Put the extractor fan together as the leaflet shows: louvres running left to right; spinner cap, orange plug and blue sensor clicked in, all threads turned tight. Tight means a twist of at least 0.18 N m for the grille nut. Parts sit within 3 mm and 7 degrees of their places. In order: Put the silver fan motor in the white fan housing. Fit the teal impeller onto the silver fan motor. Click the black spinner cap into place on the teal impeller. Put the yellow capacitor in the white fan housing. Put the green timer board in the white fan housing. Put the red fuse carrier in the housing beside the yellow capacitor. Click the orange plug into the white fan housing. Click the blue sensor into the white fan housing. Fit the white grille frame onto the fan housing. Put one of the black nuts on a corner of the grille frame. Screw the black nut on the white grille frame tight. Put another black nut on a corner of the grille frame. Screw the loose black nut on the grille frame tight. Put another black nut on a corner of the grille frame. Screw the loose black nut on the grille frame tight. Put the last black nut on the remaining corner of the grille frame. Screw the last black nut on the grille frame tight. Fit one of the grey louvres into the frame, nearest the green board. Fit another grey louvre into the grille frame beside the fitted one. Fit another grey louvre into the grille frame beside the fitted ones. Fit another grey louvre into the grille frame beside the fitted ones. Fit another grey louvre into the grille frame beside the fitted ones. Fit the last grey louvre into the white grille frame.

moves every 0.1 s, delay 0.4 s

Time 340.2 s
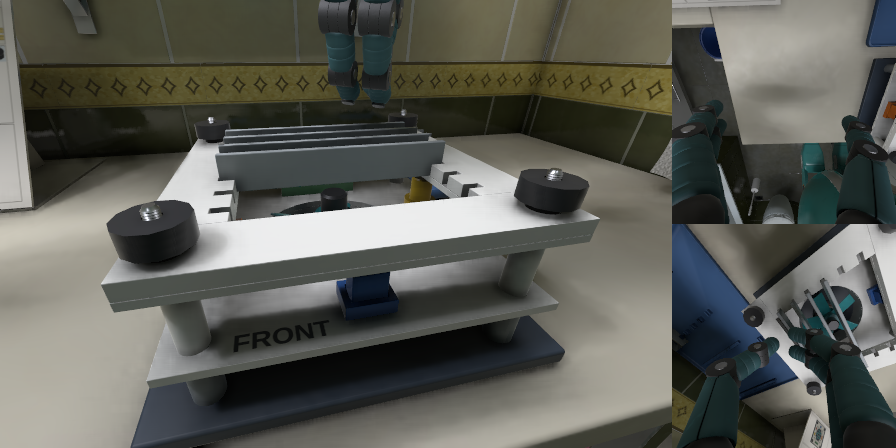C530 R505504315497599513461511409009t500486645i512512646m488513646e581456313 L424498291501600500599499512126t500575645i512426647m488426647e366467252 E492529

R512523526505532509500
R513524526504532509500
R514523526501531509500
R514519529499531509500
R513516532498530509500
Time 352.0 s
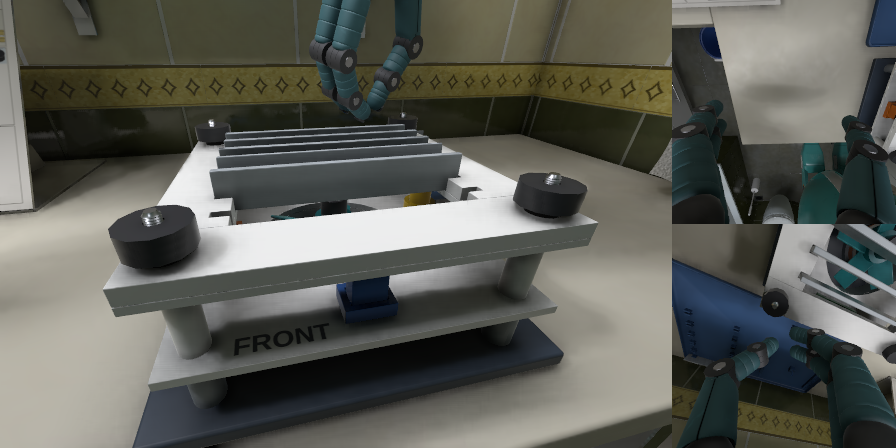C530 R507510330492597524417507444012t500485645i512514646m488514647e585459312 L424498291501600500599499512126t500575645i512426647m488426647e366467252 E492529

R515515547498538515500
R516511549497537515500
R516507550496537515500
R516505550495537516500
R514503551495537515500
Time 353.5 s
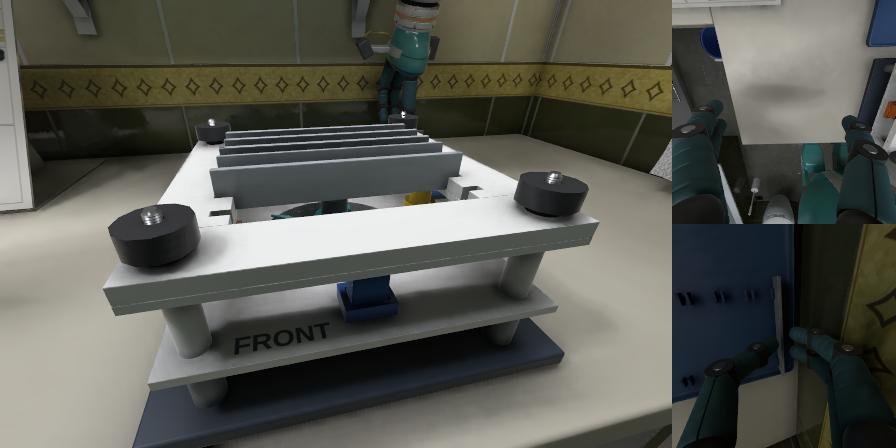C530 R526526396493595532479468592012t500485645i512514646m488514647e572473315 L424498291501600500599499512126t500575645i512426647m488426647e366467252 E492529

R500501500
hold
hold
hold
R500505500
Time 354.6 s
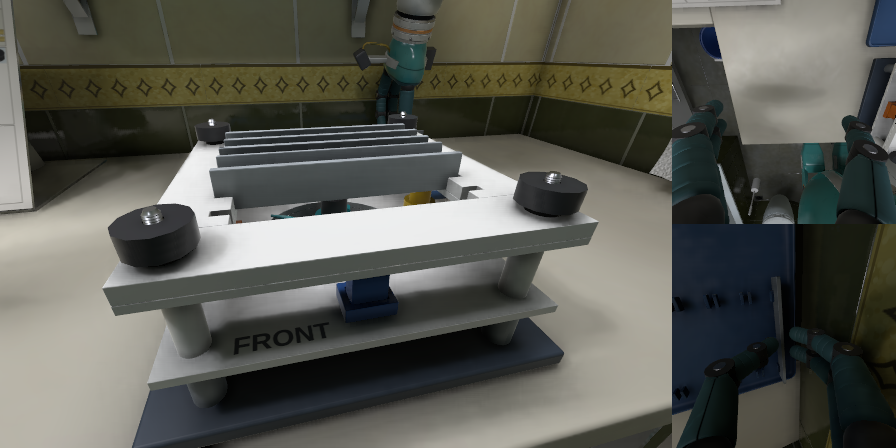C530 R525530396493594532480467592012t500485645i512514646m488514647e571475315 L424498291501600500599499512126t500575645i512426647m488426647e366467252 E492529

Rt500504500i500496500m500495500
hold
Ri500495500m500495500
Rt500504500i500495500m500495500
Ri500495500m500495500
Rt500499500i500495500m500499500
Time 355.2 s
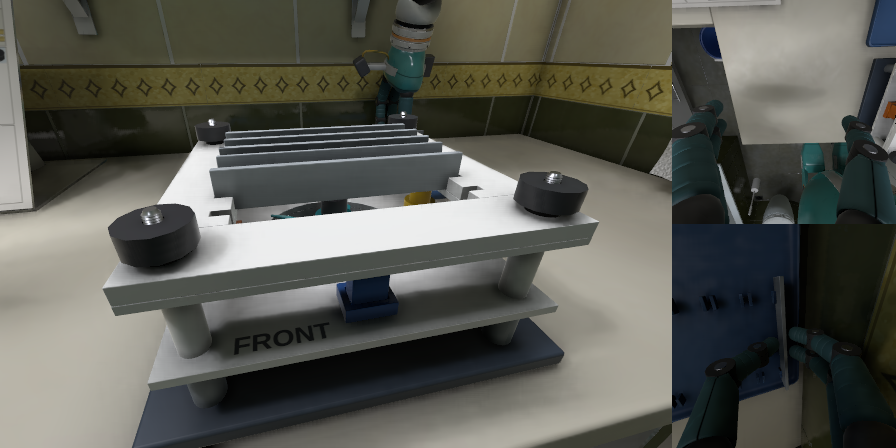C530 R525532396493595531480468592008t500487645i512513646m488512647e570476315 L424498291501600500599499512126t500575645i512426647m488426647e366467252 E492529

Rt500502499i500498499m500498499
Rt500507497i500496498m500495497
Rt500511495i500494496m500492496
Rt500511495
R500498500i500493497m500492497
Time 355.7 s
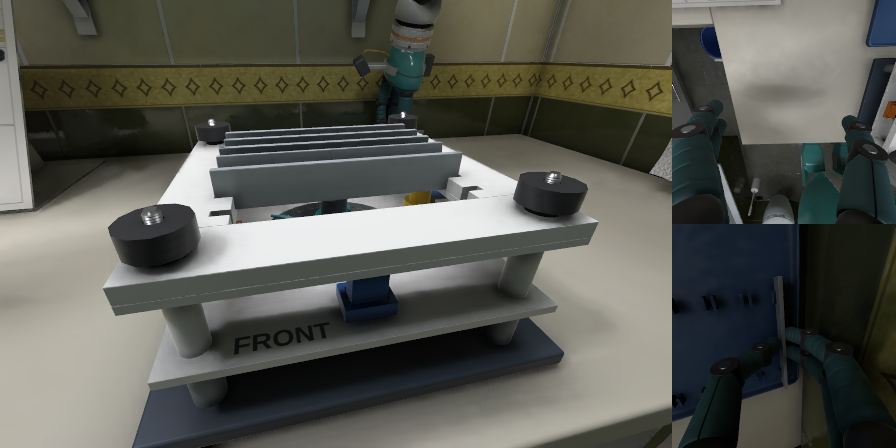C530 R525531396493595532480468592002t500489646i512508647m488508647e570476315 L424498291501600500599499512126t500575645i512426647m488426647e366467252 E492529

R500495500
R500491500
R500490500
R501490496500497499500
R502491490498492498500
R504492483497488497500
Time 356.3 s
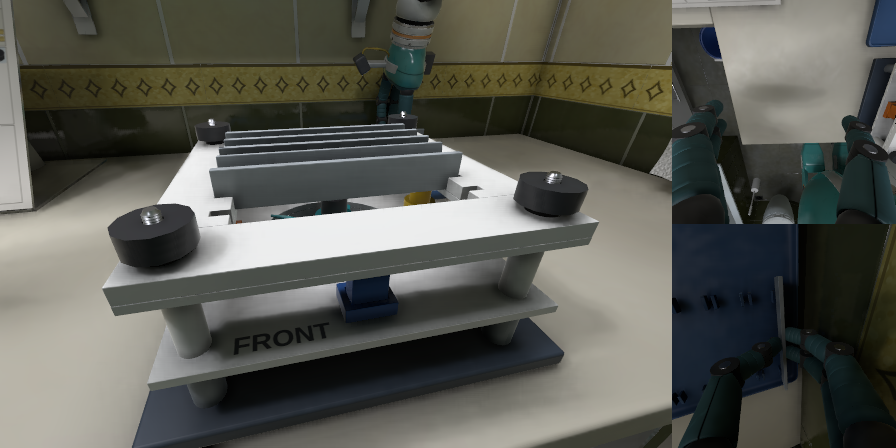C530 R525530396493595531480468592000t500490645i512507646m488507646e570476315 L424498291501600500599499512126t500575645i512426647m488426647e366467252 E492529

R504495477497484497500
R505498474498482496500
R503498473500482495500
R501497473501482495500e523496493
R501498473502482495500e522495493
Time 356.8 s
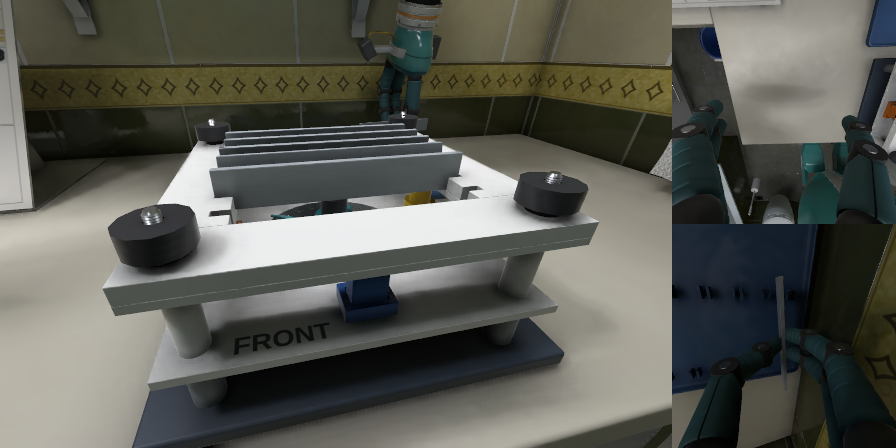C530 R526525391492596528466471589000t500490645i512507646m488507646e574473314 L424498291501600500599499512126t500575645i512426647m488426647e366467252 E492529

R501497474504483496500
R501497474506483496500
R501498477506485496500
R500499482505488497500
R500499489503493499500
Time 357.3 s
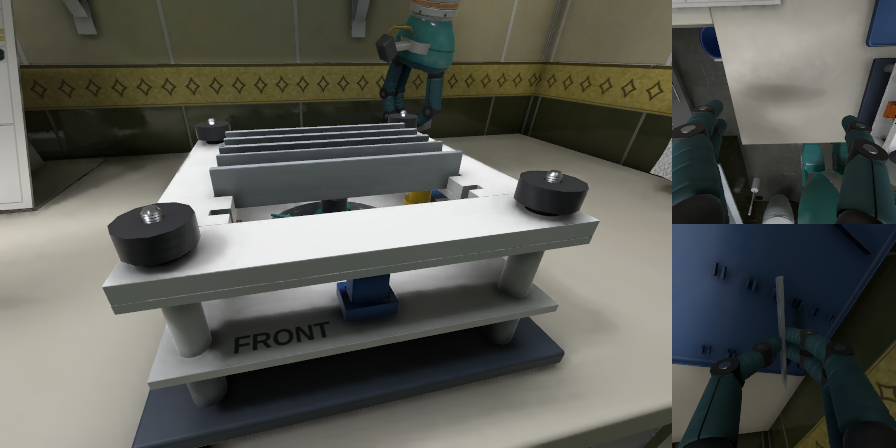C530 R527524376492596528436473572000t500490645i512507646m488507646e587472311 L424498291501600500599499512126t500575645i512426647m488426647e366467252 E492529

R500500495501497500500
hold
hold
hold
hold
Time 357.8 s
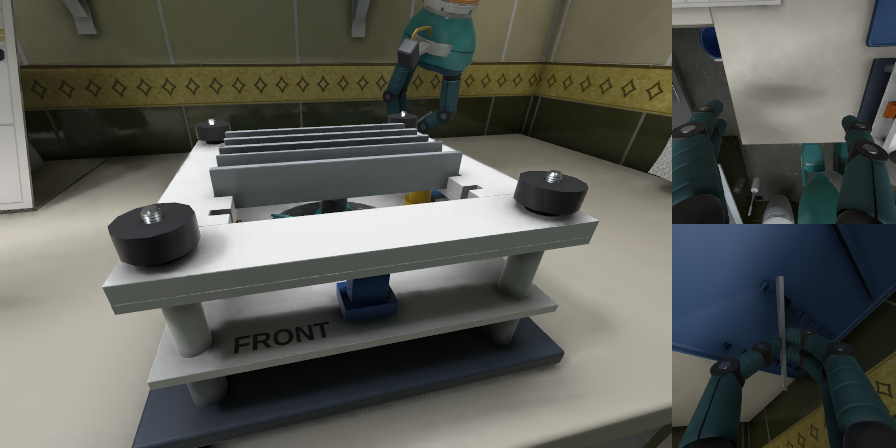C530 R527523366490593535421471554000t500490645i512507646m488507646e597472306 L424498291501600500599499512126t500575645i512426647m488426647e366467252 E492529

B497503500
B491510500
B485516500
B483517500
B487513500
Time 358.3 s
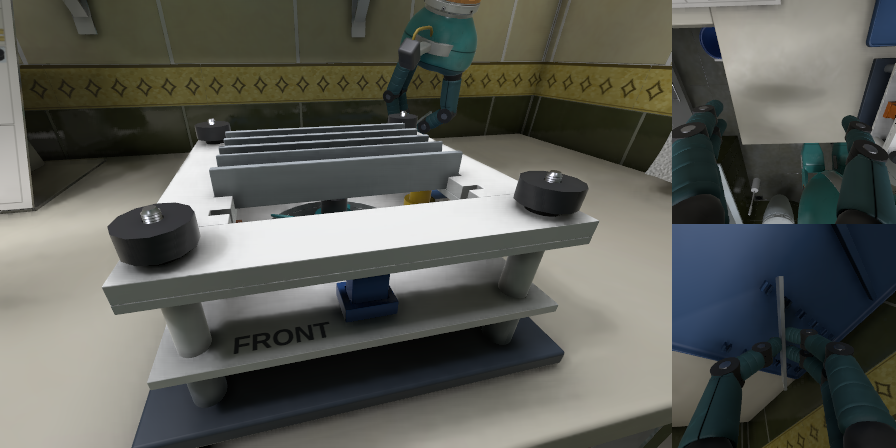C530 R527523366489593535421471554000t500490645i512507646m488507646e597472306 L424498291501600500599499512126t500575645i512426647m488426647e366467252 E492529

hold
R502502502500500500500
hold
hold
hold
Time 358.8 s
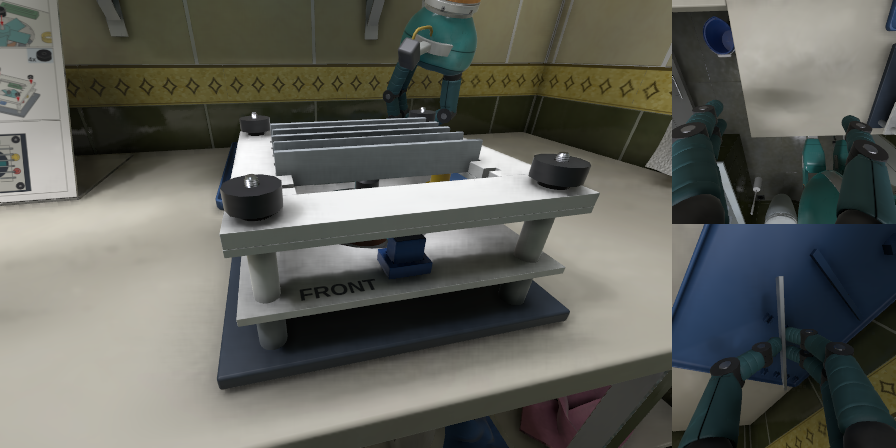C529 R527523365489593535420471553000t500490645i512507646m488507646e598472307 L424498289501600500599499513126t500575645i512426647m488426647e367467251 E492529

hold
hold
hold
hold
hold
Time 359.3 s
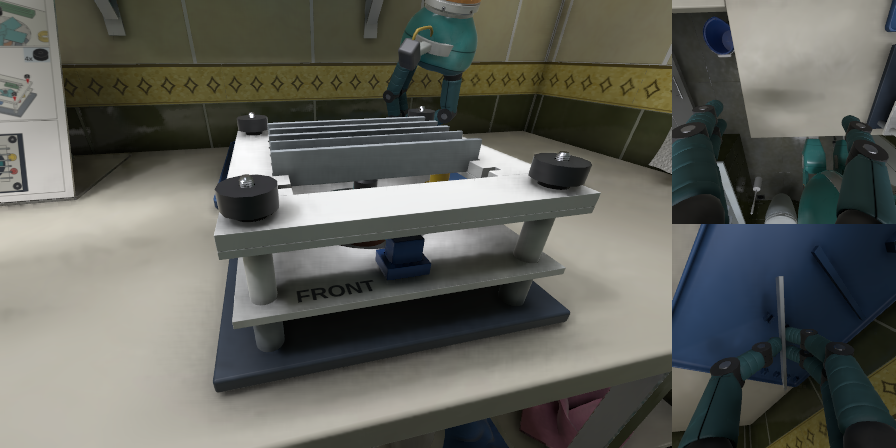C529 R529522365489593535420471553000t500490645i512507646m488507646e599471305 L426497290501600500599499513126t500575645i512426647m488426647e368466250 E492529

hold
R500500499500499500500
R499498494501495497500
R498495487502490495500
R498492481503485492500
R498491477503481490500
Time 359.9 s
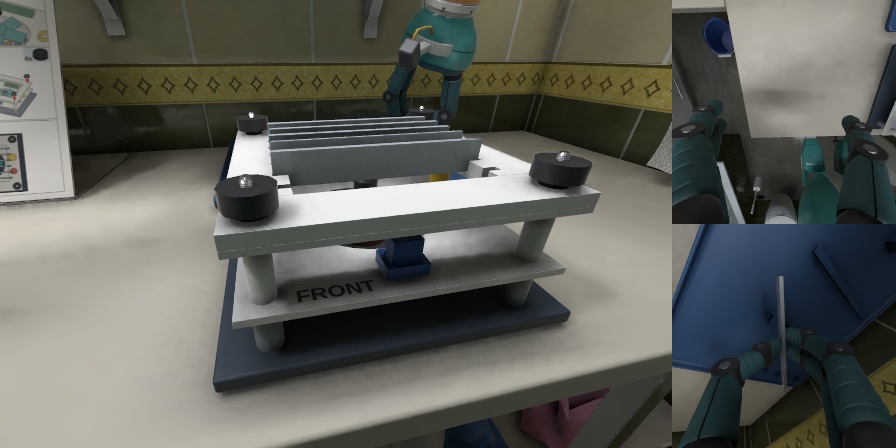C529 R529522365489593535420471553000t500490645i512507646m488507646e599471305 L426497290501600500599499513126t500575645i512426647m488426647e367466250 E492529

R497490476502480490500
R497488476500480490500
R497485478499479490500
R498484479497478490500
R498483480496478491500
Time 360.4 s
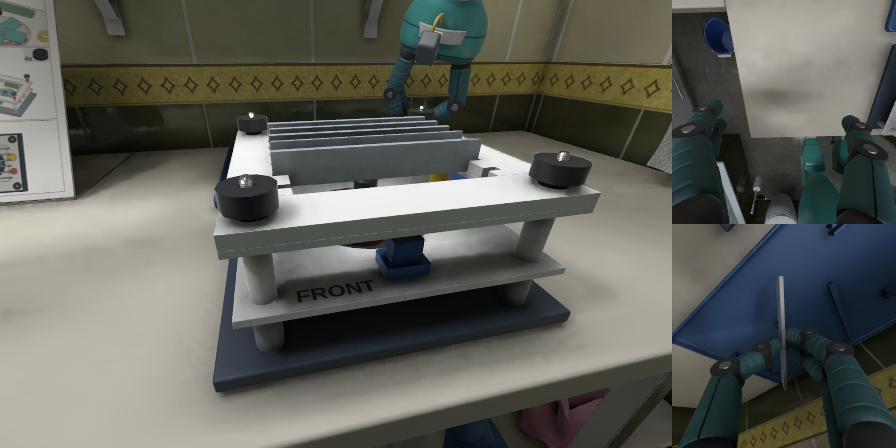C529 R528518356492593537407480530000t500490645i512507646m488507646e601468304 L426497290501600500599499513126t500575645i512426647m488426647e367466250 E492529

R497482480495478492500
R497482480495478492500
R497483479494478492500e496486502
R496486478494477493500e495487502
R495488478494477493500
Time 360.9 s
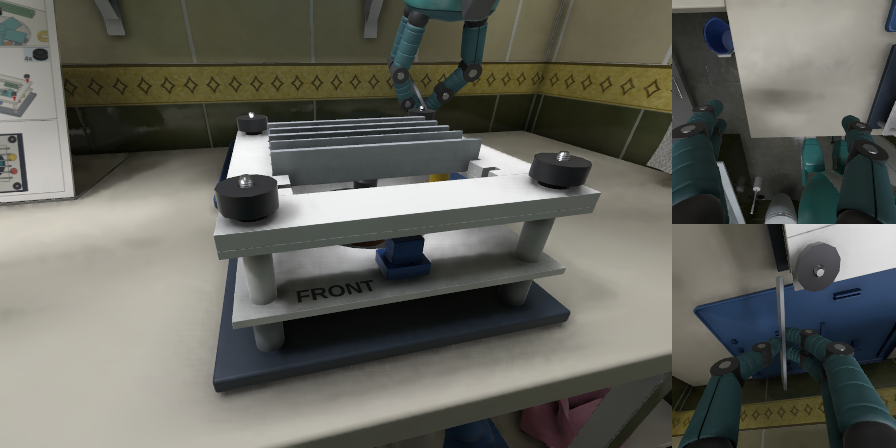C529 R526510344495595532401498490000t500490645i512507646m488507646e601462305 L426497290501600500599499513126t500575645i512426647m488426647e367466250 E492529

R494491477494477494500
R492494476494477495500
R492497475495477495500
R491498475495478496500
R491499475496479497500
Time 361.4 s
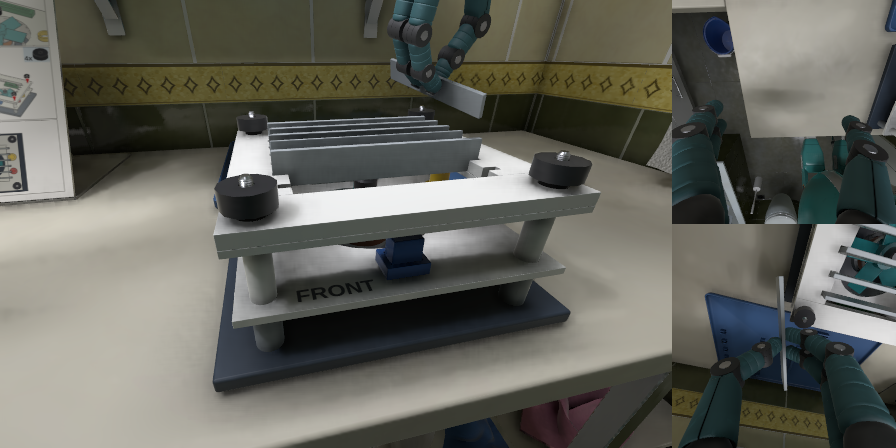C529 R524502332497598520414508449000t500490645i512507646m488507646e599455306 L426497290501600500599499513126t500575645i512426647m488426647e367466250 E492529

R490500475496479497500
R490501476496478497500
R490501476496478498500
R490500475496479498500
R490500475496479498500e488497505
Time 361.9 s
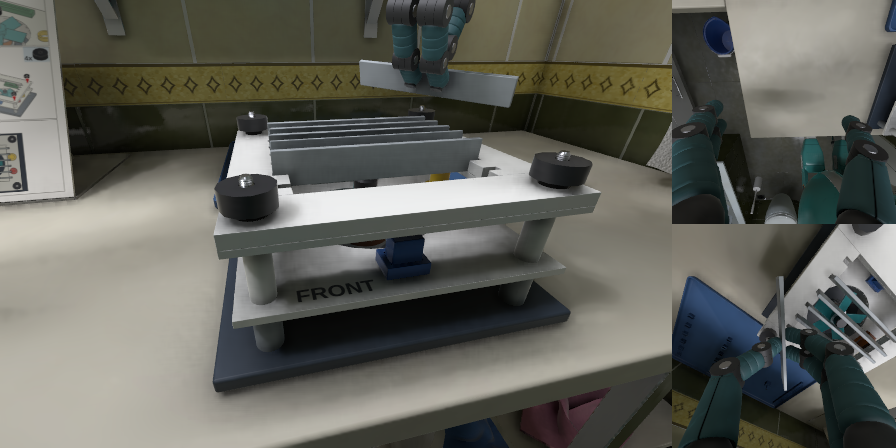C529 R520501318498599511444508418000t500490645i512507646m488507646e595455308 L426497290501600500599499513126t500575645i512426647m488426647e367466250 E492529

R490501476496478499500e487500505
R490501475496478499500e486502505
R490501476496479499500
R490500476496480500500
R492502480497483500500
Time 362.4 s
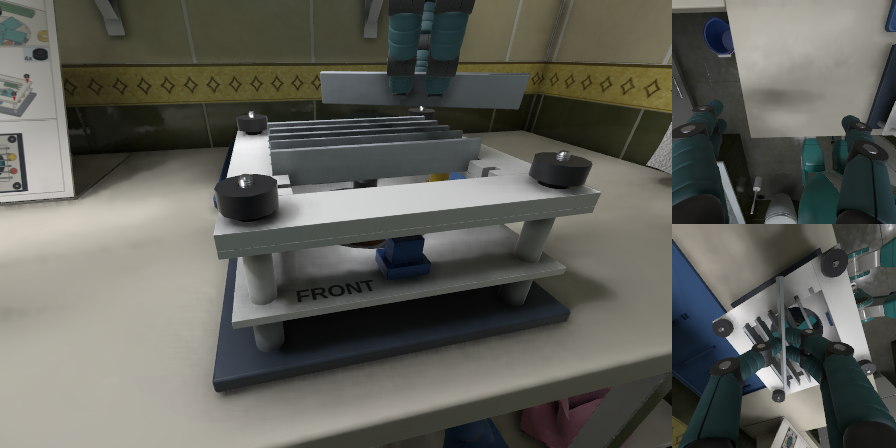C529 R514501304500600504482504402000t500490645i512507646m488507646e588455311 L426497290501600500599499512126t500575645i512426647m488426647e367466250 E492529

R495500486498487500500
R497502493
R499504498499498500500
R500504500
R500503501
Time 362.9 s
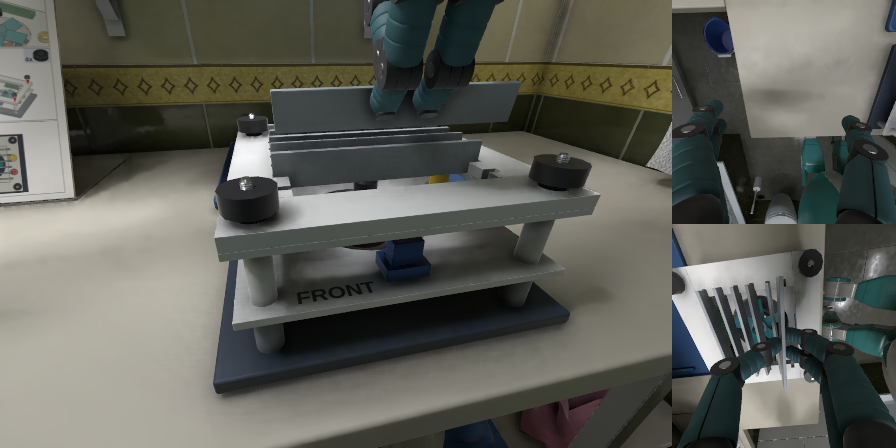C529 R509502292500600498518498402000t500490645i512507646m488507646e581457313 L426497290501600500599499513126t500575645i512426647m488426647e367466250 E492529

hold
R500501500
hold
hold
hold
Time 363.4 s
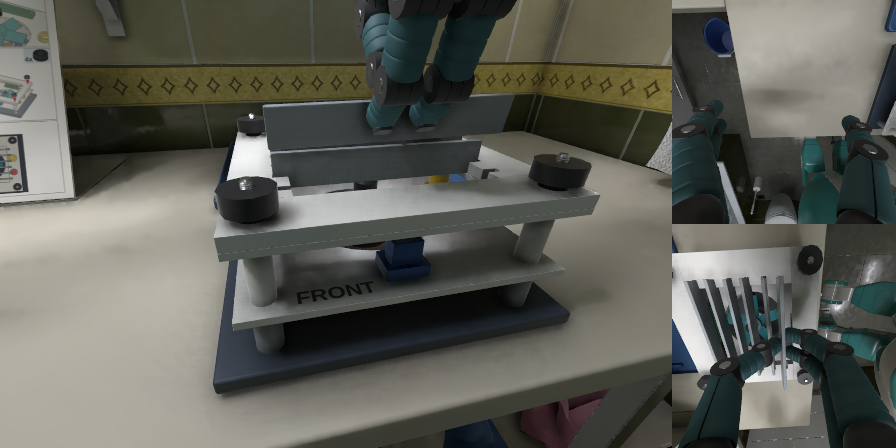C529 R509503291501600497522497403000t500490645i512507646m488507646e579458314 L426497290501600500599499512126t500575645i512426647m488426647e367466250 E492529

R502506499497499500500
R503511498494498500500
R502511499495499500500
R501508499
R500506499
R500505500
R500504501
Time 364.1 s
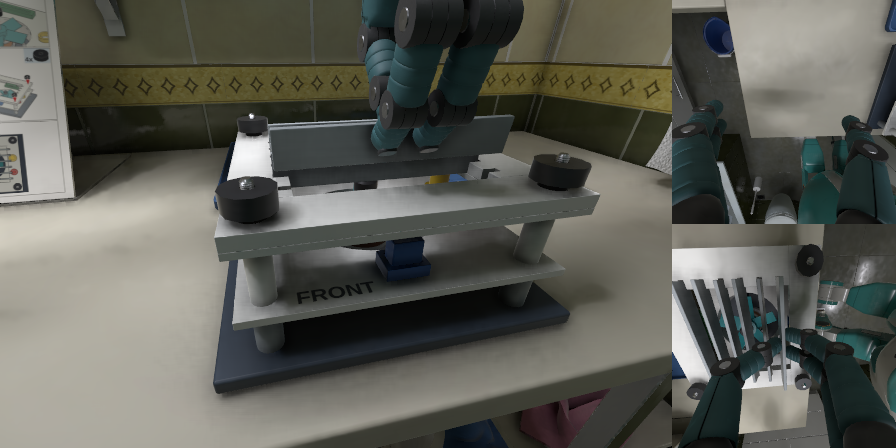C529 R510506290501600492524492403000t500490645i512507646m488507646e581461313 L426497290501600500599499513126t500575645i512426647m488426647e367466250 E492529

hold
hold
hold
hold
R500499500t500505498i500497499m500496499
